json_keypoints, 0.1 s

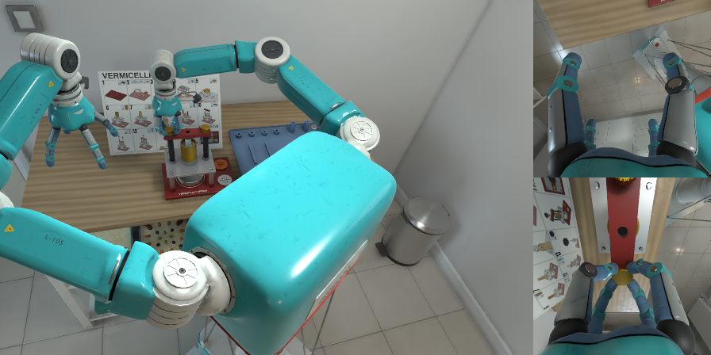R 543 -76 246, 0 1 -100, -23 97 1, 22, tips 0 -16 123, 17 0 122, 0 19 123, -18 0 123. L 449 207 409, 0 0 -100, 0 -100 0, 126, tips 0 73 123, 73 0 123, 0 -73 123, -73 0 123. Base. Camera -186 401 973, 39 -56 -73, -73 -67 12
{"right": {"points": [543.3, -76.9, 366.0, 548.1, -96.0, 245.8, 538.6, -55.6, 246.1], "thumb": [0.0, -16.1, 122.6], "index": [17.5, 0.0, 122.3], "middle": [0.0, 18.9, 122.9], "ring": [-17.5, 0.0, 123.1]}, "left": {"points": [449.3, 206.7, 529.3, 449.0, 133.6, 409.4, 449.0, 279.7, 409.3], "thumb": [0.0, 72.7, 123.1], "index": [72.8, 0.0, 123.1], "middle": [0.0, -72.8, 123.1], "ring": [-72.8, 0.0, 123.1]}, "base": [0.0, 0.0, 0.000]}

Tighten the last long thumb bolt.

{"right": {"points": [541.8, -76.4, 366.5, 539.0, -89.2, 246.4, 545.7, -61.9, 246.6], "thumb": [0.0, -14.6, 122.1], "index": [15.5, 0.0, 121.3], "middle": [0.0, 16.4, 122.0], "ring": [-15.1, 0.0, 122.2]}, "left": {"points": [448.8, 206.6, 529.5, 448.7, 133.5, 409.5, 448.6, 279.6, 409.5]}, "base": [0.2, 0.0, 0.000]}
